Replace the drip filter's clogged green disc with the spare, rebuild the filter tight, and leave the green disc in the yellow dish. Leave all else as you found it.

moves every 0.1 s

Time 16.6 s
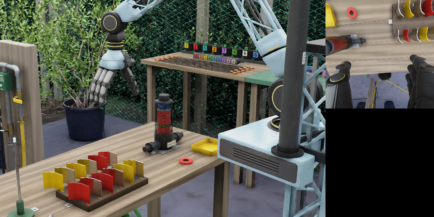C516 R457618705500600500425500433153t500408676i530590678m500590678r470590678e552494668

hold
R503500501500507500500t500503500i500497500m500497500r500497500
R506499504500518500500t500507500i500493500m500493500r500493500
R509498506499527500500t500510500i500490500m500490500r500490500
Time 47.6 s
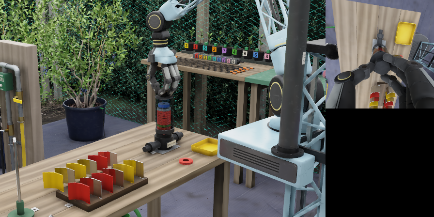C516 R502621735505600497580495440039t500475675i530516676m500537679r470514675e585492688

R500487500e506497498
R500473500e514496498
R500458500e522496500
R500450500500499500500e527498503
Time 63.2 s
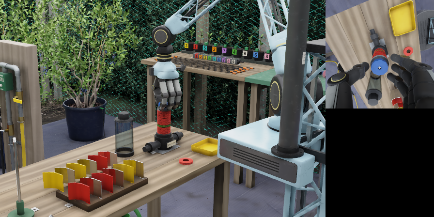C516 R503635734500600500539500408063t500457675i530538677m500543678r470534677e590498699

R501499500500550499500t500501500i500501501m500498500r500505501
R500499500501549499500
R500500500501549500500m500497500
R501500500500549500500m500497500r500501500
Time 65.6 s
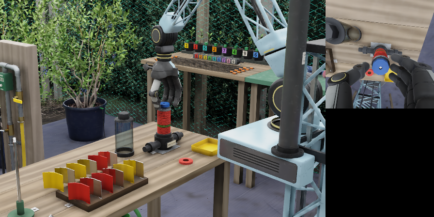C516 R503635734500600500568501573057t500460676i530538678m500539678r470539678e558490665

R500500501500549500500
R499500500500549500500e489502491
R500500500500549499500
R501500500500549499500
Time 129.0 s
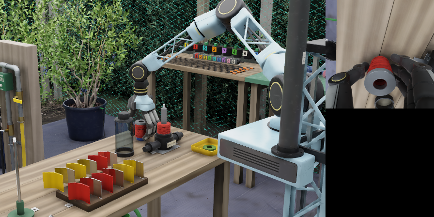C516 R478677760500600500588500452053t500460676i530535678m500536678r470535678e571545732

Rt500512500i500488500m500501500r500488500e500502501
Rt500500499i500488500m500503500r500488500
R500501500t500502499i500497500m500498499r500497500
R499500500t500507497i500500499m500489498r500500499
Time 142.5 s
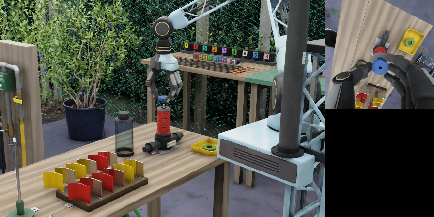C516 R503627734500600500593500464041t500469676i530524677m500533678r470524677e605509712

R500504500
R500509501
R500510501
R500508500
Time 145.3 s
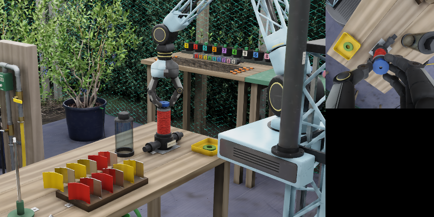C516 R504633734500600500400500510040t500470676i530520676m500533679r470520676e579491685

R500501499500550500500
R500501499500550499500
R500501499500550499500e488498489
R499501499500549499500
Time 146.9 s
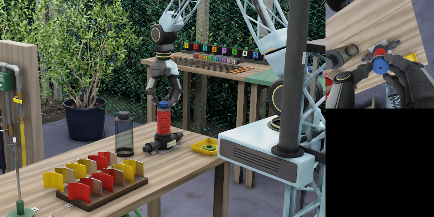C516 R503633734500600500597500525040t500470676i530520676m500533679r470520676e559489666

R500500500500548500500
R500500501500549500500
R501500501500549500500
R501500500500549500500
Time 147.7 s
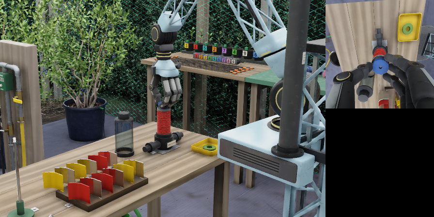C516 R503633735500600500569500427040t500470676i530520676m500533679r470520676e550491658

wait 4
Rt500505498m500492498
Rt500501500m500499500
R501500499t500499500i500501500m500501500r500501500e497500495
Re495501494
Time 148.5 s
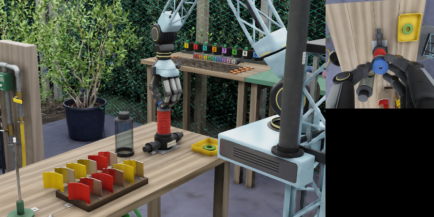C516 R503633735500600500569500428043t500468677i530520676m500534679r470521676e550491658

Rt500499500i500502500m500501500r500502500
R501500499500497500500i500502500m500501500r500502500
R501500499500480500500t500496499i500506500m500505499r500506500
R500500499500462500500t500492499i500513501m500507499r500512501
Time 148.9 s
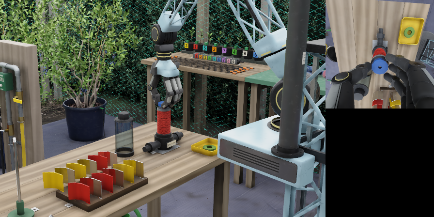C516 R503633734500600500581500442048t500465676i530524676m500536679r470524676e550491657

R500500500500452500500t500490499i500515501m500507499r500514501
R500500500500451501500m500504499r500512501
R500500500500451501500t500497500m500500499r500507501
R500500500500452500500t500501500i500503501m500498500
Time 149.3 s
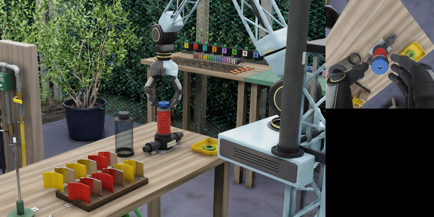C516 R503633734500600500600500501061t500457676i530537677m500541678r470537677e555490662

R500500500500452500500
R500500499500453500500
R501500499499453500500m500499500r500501500
R501500499499453500500m500499500
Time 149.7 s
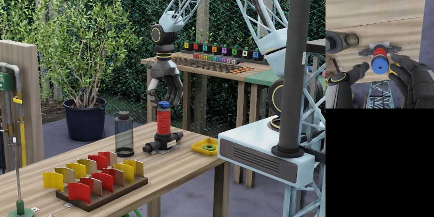C516 R503633734500600500571500571057t500459676i530539678m500539678r470538678e559489666

R500500500500453501500
R501500500500453501500
R501499500500453500500
R500500500500453500500
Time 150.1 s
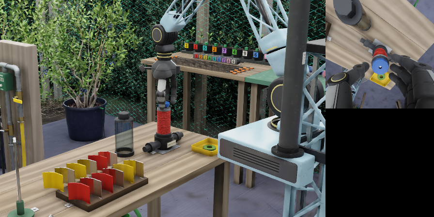C516 R503633734500600500510500600057t500459676i530539678m500539678r470539678e564489670

R500500500499452500500e514501514
R500500500499452500500
R501500501500453500500
R500500500500453501500
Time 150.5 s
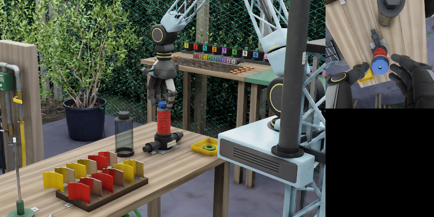C516 R503633734500600500444500583057t500459676i530539678m500539678r470539678e569489675

R500500500499452500500
R501500501499452500500
R500501500500451500500
R501500500500451501500
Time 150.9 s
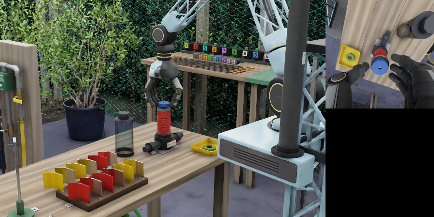C516 R503634734500600500403500526057t500459676i530538678m500539678r470539678e574490680

R500500501500451500500
R500500501500451500500
R499500500500451500500e515505517
R501500500499451500500
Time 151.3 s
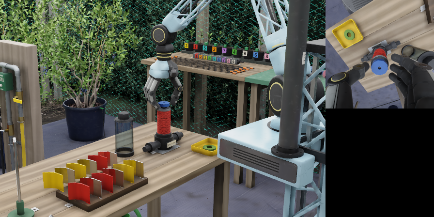C516 R503633734500600500410500457057t500459676i530538678m500539678r470539678e580492686

R501501501499451500500
R500501500500451500500
R499500500500451500500
R500500500500451500500
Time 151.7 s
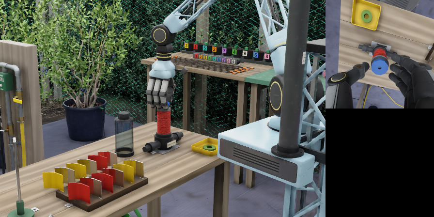C516 R503633734501600500461501408057t500459676i530538678m500539678r470539678e585495693

R500500500499451501500
R499500500499451501500
R499500500500452500500
R499501500500454500500
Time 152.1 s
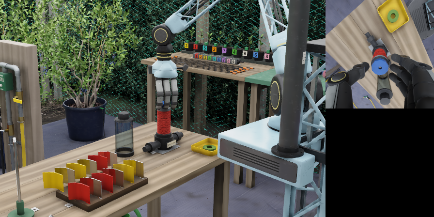C516 R503634734500600500530500405057t500459676i530538678m500539678r470539678e592499700

R499501499500456500500e518516522
R501500500500457500500t500502500i500497500m500498500r500498500
R501500500499455500500t500505500i500494500m500495500r500495500
R499500499499453500500t500509500i500491500m500491500r500491500e517519522
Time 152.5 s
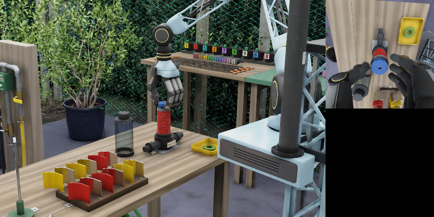C516 R503633734500600500582500442052t500461676i530535678m500536678r470536678e599505708

R499501500500464501500t500511500i500489500m500489500r500489500
R500501501500482501500t500510500i500495500m500495500r500495500
Rt500499500i500495500m500501500r500495500
Rt500503499i500499499m500497499r500499500
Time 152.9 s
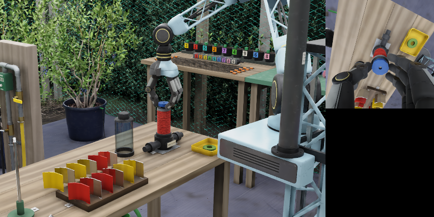C516 R503634735500600500593500464044t500467676i530527678m500534679r470528678e602510713

Rt500507498i500496499m500493498r500497499
R499500500t500512497i500495499m500490498r500496499
R499500500500513500500t500513496i500495499r500496499
R500499500500532499500i500496499m500489498r500496499
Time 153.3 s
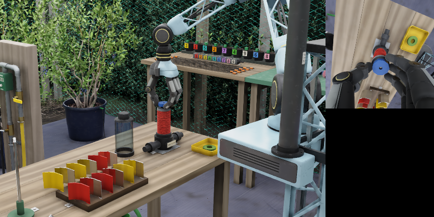C516 R503634735500600500588500453041t500470675i530522677m500534678r470524677e602509712

R501499500500545499500t500512497i500497499m500488498r500497499
R501499500500549500500
R501499500501550500500
R501499500501550500500i500499500r500499500
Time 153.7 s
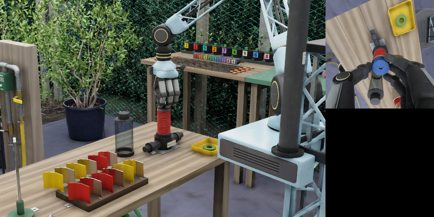C516 R503634735500600500537500407041t500470676i530520676m500534679r470522676e595502704

R501499499500550500500
R502499499500550500500i500499500m500487497r500499500e487489483
R501500499500550499500
R501499499501550499500
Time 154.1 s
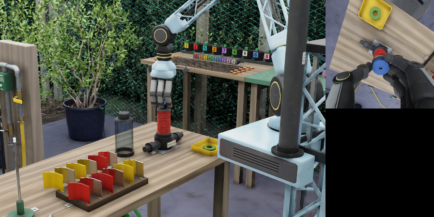C516 R503634735500600500466500406041t500470676i530519676m500534679r470521676e589497697

R501499498501550500500
R501499498501549500500
R501500498500549500500
R500499498500549500500
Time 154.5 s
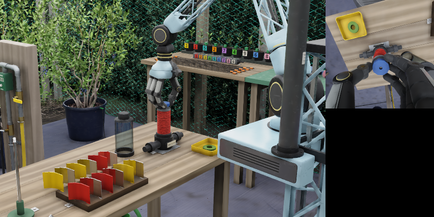C516 R504634735500600500413500452041t500470676i530519676m500534679r470521676e583493689

R500499498500550500500
R500499498500550499500
R499499498500549499500
R499499498500549500500
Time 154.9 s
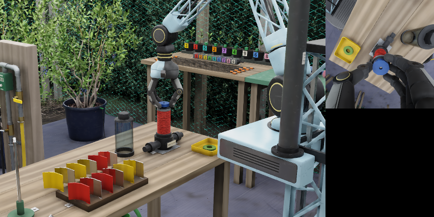C516 R504634734500600500402500521041t500470676i530519676m500534679r470521676e577491683

R499499498500549500500
R499499498500549499500e489497489
R499499499500549499500
R499499499500548500500
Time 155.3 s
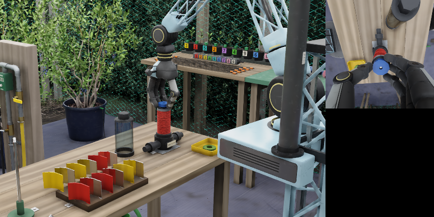C516 R504634734500600500440500580041t500470676i530519676m500534679r470521676e572490678

R498499499500548500500
R498499500500547499500
R498499500500547499500i500499500m500485497r500499500
R498499500500547500500
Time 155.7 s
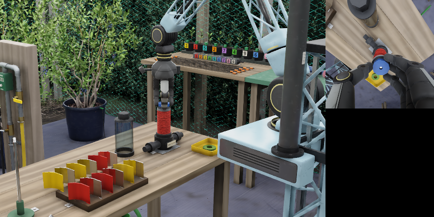C516 R503634733500600500504500600041t500470676i530519676m500534679r470521676e567489673

R499499500500548500500
R499499501500548500500
R499499501500547500500
R499499501500547500500
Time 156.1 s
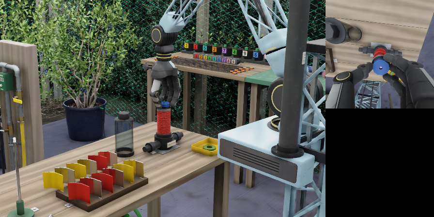C516 R503634734500600500567500574041t500470676i530519676m500534679r470520676e562489668

R499499501500548500500
R500499501500548500500e490501491
R500499501500549500500
R500499501500549500500
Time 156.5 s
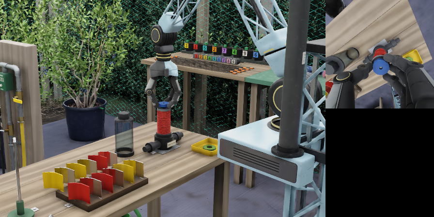C516 R502634734500600500599500513041t500470676i530518676m500534679r470520676e557490664

R500499501500549500500
R501499501500549500500
R501499501500549500500
R501499500500549500500
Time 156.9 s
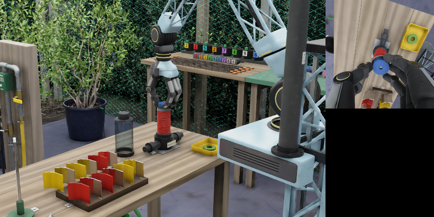C516 R503634735500600500584500445041t500470676i530518676m500534679r470520676e551491660

R501499500500535500500
R501499500500516500500
hold
hold
hold
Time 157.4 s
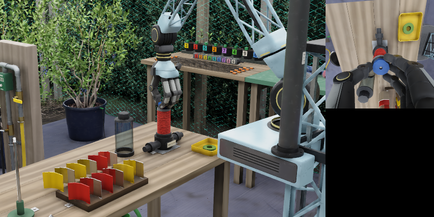C516 R503634735500600500569500427041t500470676i530518676m500534679r470520676e548492657

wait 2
Rt500506498m500492498
Rt500501500m500500501
R501499499t500499500i500501500m500501500r500501500e497500496
Re495501494
Rt500500499i500502500m500501499r500502500
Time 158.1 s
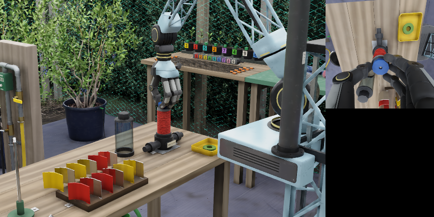C516 R503634735500600500569500428044t500468676i530519676m500535679r470521676e547492656

R501500499500496500500t500500499i500502500m500502500r500502500
R501500499500480500500t500496499i500506500m500505499r500506500
R500500499500462500500t500492499i500514501m500507499r500513501
R500499500500453500500t500489500i500516502r500514502
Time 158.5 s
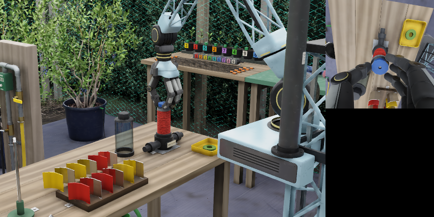C516 R503634734500600500586500449051t500465676i530525677m500539678r470526676e549491658

R500499500500451500500t500493500i500513501r500511501
R500500500500451501500t500497501m500499500r500507501
R500500499500451501500
R501500500500451500500t500501500i500502500m500497500
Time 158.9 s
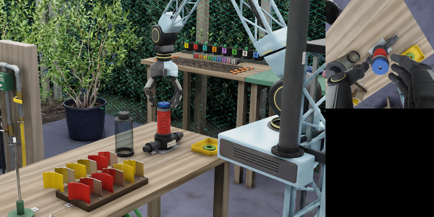C516 R503634734500600500598500518060t500458676i530537678m500541678r470538678e555490662

R500500500500451500500m500497500
R500500500500451500500
R501500499500451500500
R501499499499451500500
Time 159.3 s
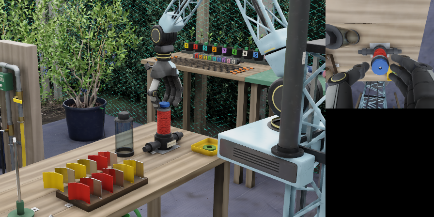C516 R503634734500600500562499578057t500459676i530538678m500539678r470538678e559489667

R500500500499452500500
R500500501500453501500
R501500500500453501500
R501499500500453500500
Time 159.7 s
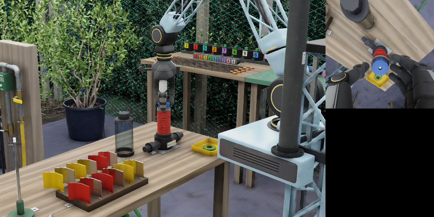C516 R503634734500600500498500600057t500459676i530538678m500539678r470538678e564489671

R501500500500452500500e514501514
R500500500499452500500
R501500501499451500500
R500500501500451500500
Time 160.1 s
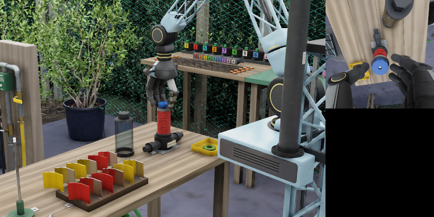C516 R503634734500600500433500575057t500459676i530538678m500539678r470538678e570490676

R500501500500451500500
R501500500499451500500
R501500500499451500500
R500500500500451501500
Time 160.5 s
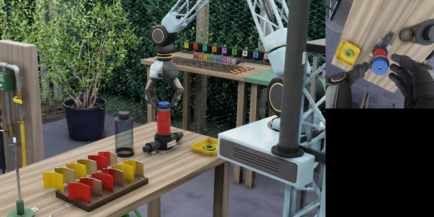C516 R503634734501600500401501513057t500459676i530538678m500539678r470538678e575491682

R500500500500451501500
R500500501500451500500
R500500501500451500500
R500500500500451500500
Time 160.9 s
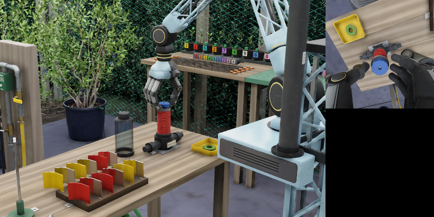C516 R503634734500600500417500444057t500459676i530538678m500539678r470538678e580492687

R500500500500451500500
R500500500499451500500e516509519
R499500500499451500500
R500500501500451500500
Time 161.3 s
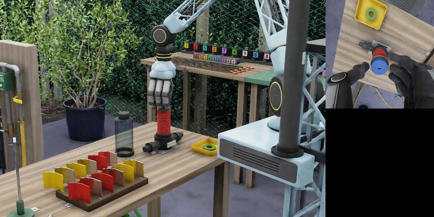C516 R503634734500600500466500406057t500459676i530538678m500539678r470538678e586496694

R500500500500451500500
R500500500500452500500
R500500500499455501500
R499501500499457501500e519515522
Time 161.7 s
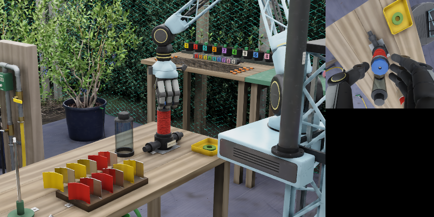C516 R503634734500600500542500409057t500459676i530538678m500539678r470538678e592500701

R499501500500456500500t500503500i500497500m500497500r500497500e520518525
R500500500500454500500t500506500i500494500m500493500r500494500
R500500499500454500500t500510500i500491500m500490500r500490500
R500500499500469500500t500512500i500489500m500489500r500489500
